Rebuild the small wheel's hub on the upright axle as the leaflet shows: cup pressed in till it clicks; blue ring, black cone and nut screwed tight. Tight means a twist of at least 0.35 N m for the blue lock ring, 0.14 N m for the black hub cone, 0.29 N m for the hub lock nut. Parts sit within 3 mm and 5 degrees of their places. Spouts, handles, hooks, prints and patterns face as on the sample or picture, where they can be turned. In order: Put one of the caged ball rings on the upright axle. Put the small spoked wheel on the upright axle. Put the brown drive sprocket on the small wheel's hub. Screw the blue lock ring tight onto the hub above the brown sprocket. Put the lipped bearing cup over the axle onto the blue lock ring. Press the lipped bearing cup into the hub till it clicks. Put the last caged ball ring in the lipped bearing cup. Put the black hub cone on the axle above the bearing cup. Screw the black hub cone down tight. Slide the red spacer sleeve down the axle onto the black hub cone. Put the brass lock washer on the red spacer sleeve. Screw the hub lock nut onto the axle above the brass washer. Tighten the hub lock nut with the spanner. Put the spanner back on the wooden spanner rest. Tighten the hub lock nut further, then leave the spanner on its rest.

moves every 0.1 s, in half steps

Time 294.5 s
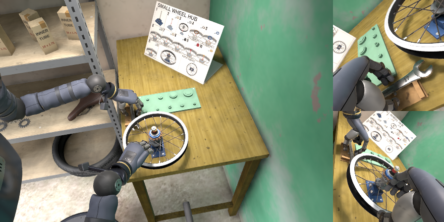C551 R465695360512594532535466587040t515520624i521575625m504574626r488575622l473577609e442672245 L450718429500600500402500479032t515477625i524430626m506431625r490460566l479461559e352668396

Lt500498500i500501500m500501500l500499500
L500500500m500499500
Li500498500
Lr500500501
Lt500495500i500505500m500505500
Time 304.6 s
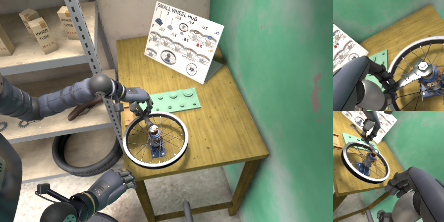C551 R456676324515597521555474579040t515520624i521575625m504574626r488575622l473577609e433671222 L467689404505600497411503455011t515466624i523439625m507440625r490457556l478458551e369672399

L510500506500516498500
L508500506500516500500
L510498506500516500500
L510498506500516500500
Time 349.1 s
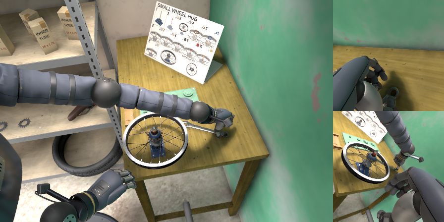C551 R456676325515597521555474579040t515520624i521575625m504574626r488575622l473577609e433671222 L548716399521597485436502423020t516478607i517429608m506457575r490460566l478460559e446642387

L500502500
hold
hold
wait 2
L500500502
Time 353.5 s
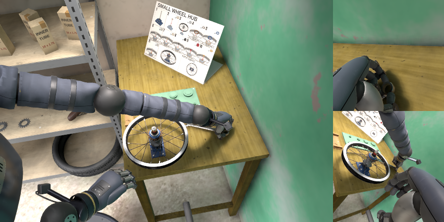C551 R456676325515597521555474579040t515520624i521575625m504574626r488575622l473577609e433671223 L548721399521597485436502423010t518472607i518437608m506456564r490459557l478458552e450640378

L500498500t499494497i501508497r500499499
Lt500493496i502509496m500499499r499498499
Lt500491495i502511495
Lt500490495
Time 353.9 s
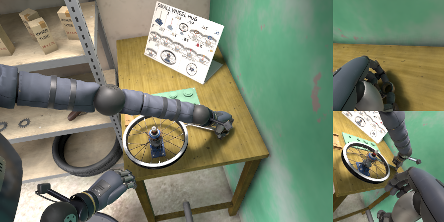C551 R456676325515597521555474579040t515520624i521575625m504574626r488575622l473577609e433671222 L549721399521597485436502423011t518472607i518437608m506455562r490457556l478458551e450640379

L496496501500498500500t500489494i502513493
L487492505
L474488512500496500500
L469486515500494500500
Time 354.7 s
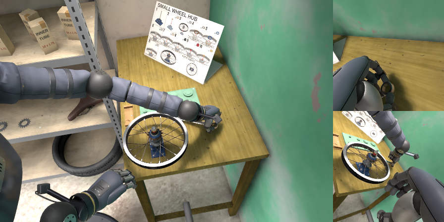C551 R456676325515597521555474579040t515520624i521575625m504574626r488575622l473577609e433671222 L536716405523597489446503416010t517471606i518437608m506455562r490457556l478458551e435645402

L456492531500480502500
L464492531500480502500e481494525
L470494530500478502500t501492496i502511496
R500500498 L476494528500478502500t501495497i501508497
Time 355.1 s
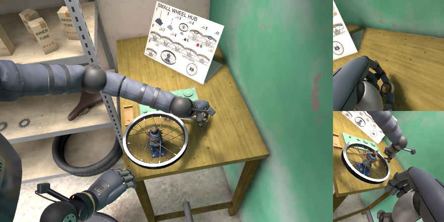C551 R456676325515597521555474579040t515520624i521575625m504574626r488575622l473577609e433671222 L528714413523597493461503408010t517471607i518437608m506455562r490457556l478458551e430645407

L478496528499478504500t501493496i502509496
L480494529500478502500t501492495i502510495
L480496529500478502500t501491495i502511495
L480496529501478504500t501489494i502512494
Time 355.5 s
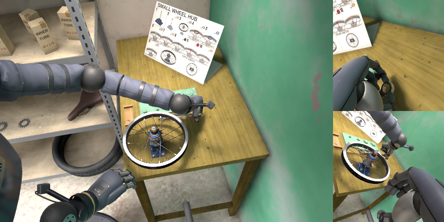C551 R456676325515597521555474579040t515520624i521575625m504574626r488575622l473577609e433671222 L523714419522597497477502403010t517471607i518437608m506455562r490457556l478458551e429645409

L480496529501478504500
L480494527500478502500
L477496526500478502500
L475496526500478502500
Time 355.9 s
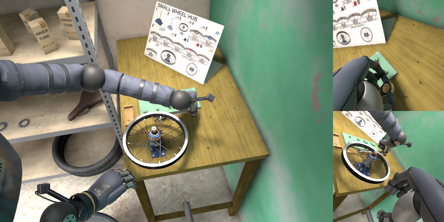C551 R456676325515597521555474579040t515520624i521575625m504574626r488575622l473577609e433671222 L518713425521598501493502400010t517471607i518437608m506455562r490457556l478458551e429645409

L475496526499480504500
L475496524499480504500
L474496522501478504500
L474496522500478502500
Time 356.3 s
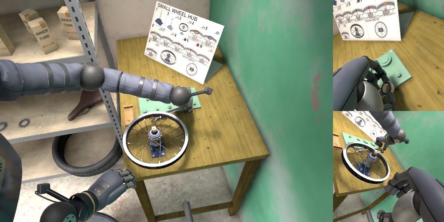C551 R456676325515597521555474579040t515520624i521575625m504574626r488575622l473577609e433671222 L513712431518598504510502401010t517471607i518437608m506455562r490457556l478458551e428645410

L476496522499478502500
L474498522499478504500e501492506
L474496522499478504500
L474496522499480504500
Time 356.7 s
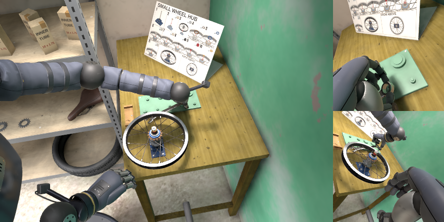C551 R456676325515597521555474579040t515520624i521575625m504574626r488575622l473577609e433671222 L507712436515599506526502404010t517471607i518437608m506455562r490457556l478458551e428644411

L474496522499480502500
L472496523501478504500
L472496521499478504500
L472496519499478502500
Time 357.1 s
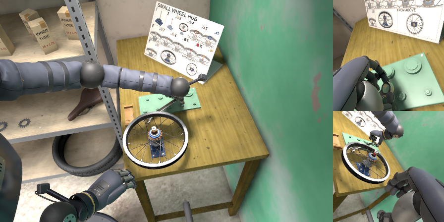C551 R456676325515597521555474579040t515520624i521575625m504574626r488575622l473577609e433671222 L501711441512599507542502409010t517471607i518437608m506455562r490457556l478458551e428643411

L469496517499478504500
L468496514497478505500
L468494512497480503500
L465494510499480502500
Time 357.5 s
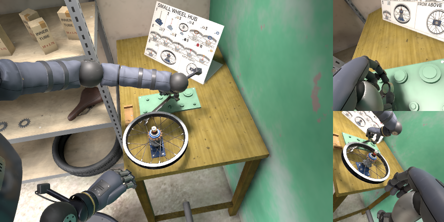C551 R456676325515597521555474579040t515520624i521575625m504574626r488575622l473577609e433671222 L494711445508599507556501417010t517471607i518437608m506455562r490457556l478458551e426643413

L463494509497478505500
L463494507497478505500
L462494505497480503500
L460494505497480503500
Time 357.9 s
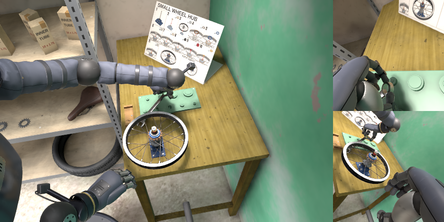C551 R456676325515597521555474579040t515520624i521575625m504574626r488575622l473577609e433671222 L486709446505600506569501427010t518471607i518437608m506455562r490457556l478458551e423644415

L460492505497478503500
L462494503495478505500
L460494503495478505500
L460494503497480503500e479496517
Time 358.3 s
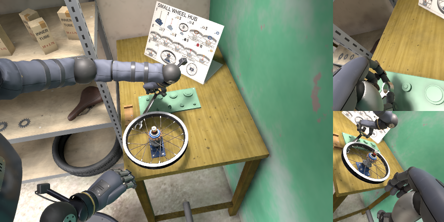C551 R456676325515597521555474579040t515520624i521575625m504574626r488575622l473577609e433671222 L477708447501600504580501440010t518471607i518437608m506455562r490457556l478458551e419644418

L457494502497480503500
L453494501495478503500
L450494497495478503500
L448494496497480505500
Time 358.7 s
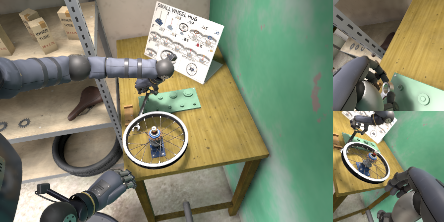C551 R456676325515597521555474579040t515520624i521575625m504574626r488575622l473577609e433671222 L467707447499600501589501454010t519471607i518437608m506455562r490457556l478458551e413644421

L443496493495480503500e458494524
L440496491495480503500e454480531
L440496489495480503500e454474533
L439496485495482503500e453476529
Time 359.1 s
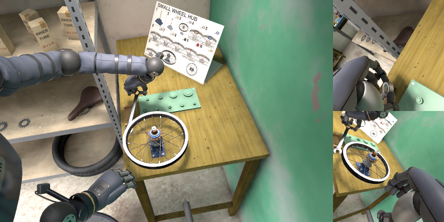C551 R456676325515597521555474579040t515520624i521575625m504574626r488575622l473577609e433671222 L454706445497600497595502468010t519471607i518437608m506455562r490457556l478458551e403641428

L446496488494484501500
L455496490494486501500
L472498494496490501500
hold
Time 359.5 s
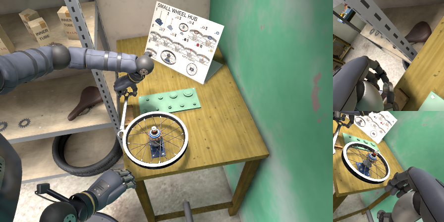C551 R456676325515597521555474579040t515520624i521575625m504574626r488575622l473577609e433671222 L444706443497600494598502478010t519471607i518437608m506455562r490457556l478458551e395639431

L500500498
hold
hold
hold
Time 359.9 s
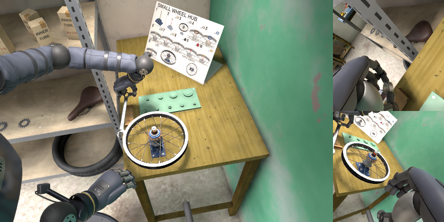C551 R456676325515597521555474579040t515520624i521575625m504574626r488575622l473577609e433671222 L444706443497600494598502478010t519471607i518437608m506455562r490457556l478458551e395639431

L505500503496498501500
L512502506492494502500e520498497
L514504507492492502500e521498495
L512506506492490502500e519502494
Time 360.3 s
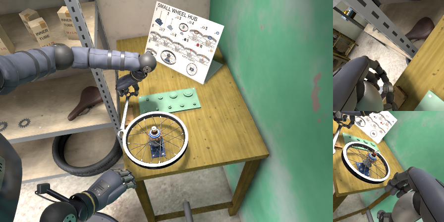C551 R456676325515597521555474579040t515520624i521575625m504574626r488575622l473577609e433671222 L446707444496599489598502483010t517470607i518437608m506455562r490457556l478458551e398639430

L507506504492490500500
L501506506494490499500
L499506504496488499500t502489493i502512495
L499506504496488501500
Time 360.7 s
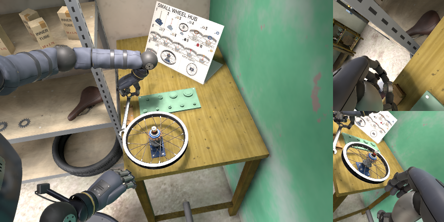C551 R456676325515597521555474579040t515520624i521575625m504574626r488575622l473577609e433671222 L447709445497599484600502491009t516470607i519437608m506455562r490457556l478458551e401639429

L499508504494488501500
L497508505494488499500
L495508503496488499500
L495506503498490500500
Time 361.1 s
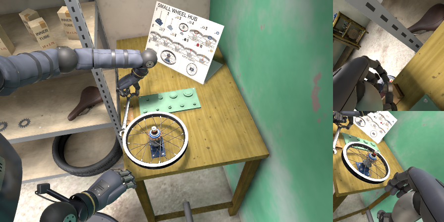C551 R456676325515597521555474579040t515520624i521575625m504574626r488575622l473577609e433671222 L446710445498598480600502499009t516470606i519437609m506455562r490457556l478458551e402640428

L499502502498492500500
hold
hold
L500500500
L500498500500500500500
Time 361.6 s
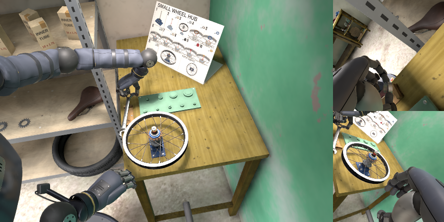C551 R456676325515597521555474579040t515520624i521575625m504574626r488575622l473577609e433671222 L446711446498598479600502501009t515470606i519437609m506455562r490457556l478458551e402641428

L503490495500502500500t505489493
L504482491500504500500e496488507
L507480488500506498500e498482511
L510480490500504498500e502482510
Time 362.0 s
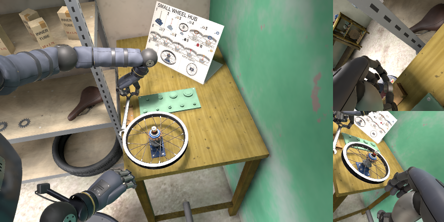C551 R456676325515597521555474579040t515520624i521575625m504574626r488575622l473577609e433671222 L447708444498598479600502497009t517470606i519437609m506455562r490457556l478458551e402638429

L514484491500502500500e511488504
L515490494e515492501
L512494497
hold
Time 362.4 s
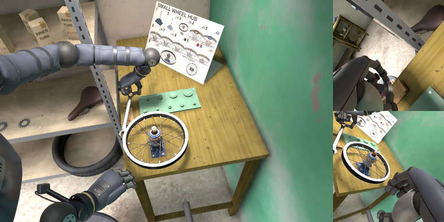C551 R456676325515597521555474579040t515520624i521575625m504574626r488575622l473577609e433671222 L449706443497598480600502496009t517470606i519436609m506455562r490457556l478458551e404636430

hold
hold
L497514507
L495526513
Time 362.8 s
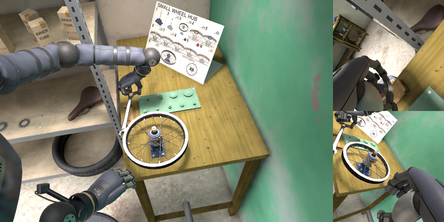C551 R456676325515597521555474579040t515520624i521575625m504574626r488575622l473577609e433671222 L449707443497598480600502496009t517470606i519436609m506455562r490457556l478458551e404637430

L493530514
L493528512500496500500
L491526512500494500500
L490522510500492500500
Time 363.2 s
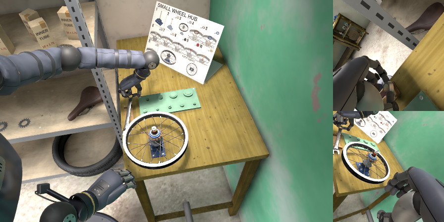C551 R456676325515597521555474579040t515520624i521575625m504574626r488575622l473577609e433671222 L447713446497598479600502498009t519470606i519436609m506455562r490457556l478458551e406639428

L492518510501492498500
L494516508501492498500
L494514508500490500500t502493496i500509496
L495510505500490500500t500497498i500506497
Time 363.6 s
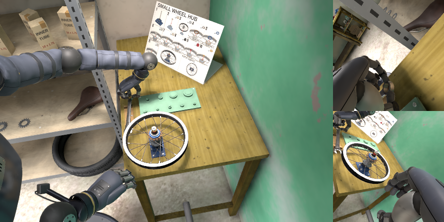C551 R456676325515597521555474579040t515520624i521575625m504574626r488575622l473577609e433671222 L446717448499598479600502504009t519470606i518436609m506455562r490457556l478458551e406640427

L497506503500490500500
L497506503500490500500t500496497i501508497
L497506503500492500500t500497498i501506498
L497506503500492500500i501507497
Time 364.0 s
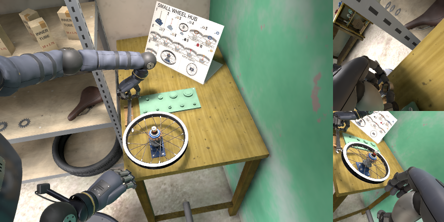C551 R456676325515597521555474579040t515520624i521575625m504574626r488575622l473577609e433671222 L445718449501598479599502511009t519470606i517436609m506455562r490457556l478458551e407641427

Lt501495497i501508496
Lt501497498i501506497
Li501507497
Lt501495497i502508496
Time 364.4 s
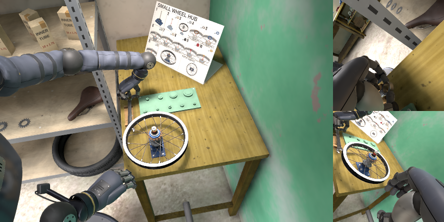C551 R456676325515597521555474579040t515520624i521575625m504574626r488575622l473577609e433671222 L445719449501598479599502513010t519470606i517436609m506455562r490457556l478458551e407641426

L498500500t501493496i502510495
L492506502500498500500t500494497i501509496
L486510503500496500500t500497498i501506498
L486512503
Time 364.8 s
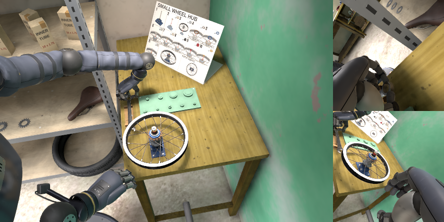C551 R456676325515597521555474579040t515520624i521575625m504574626r488575622l473577609e433671222 L443720449501598479599502515010t519470606i518436609m506455562r490457556l478458551e406641426

L491512504
Li501506497
hold
Lt499497498
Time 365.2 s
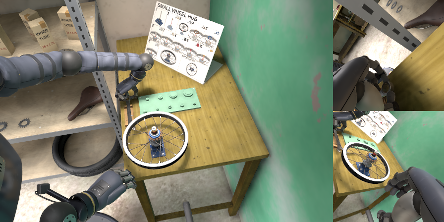C551 R456676325515597521555474579040t515520624i521575625m504574626r488575622l473577609e433671222 L442722450501598479599502515010t520470606i518437608m506455562r490457556l478458551e406642426

hold
Lt499498499i500505498
Lt500499499i500502499
Lt500501500i500499500
Lt500502500i500498500
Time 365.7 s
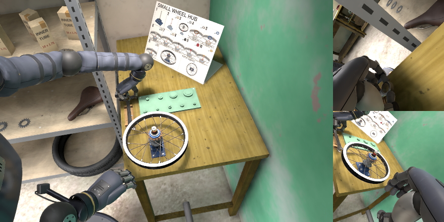C551 R456676325515597521555474579040t515520624i521575625m504574626r488575622l473577609e433671222 L442722450501598479599502515010t519470606i517436609m506455562r490457556l478458551e406642426

Lt500504501i500497500
Lt500505502i500496500
Lt499505500i500494499m500501505r500502504l501502503
Lt498503499i499496499m500502507l500501503
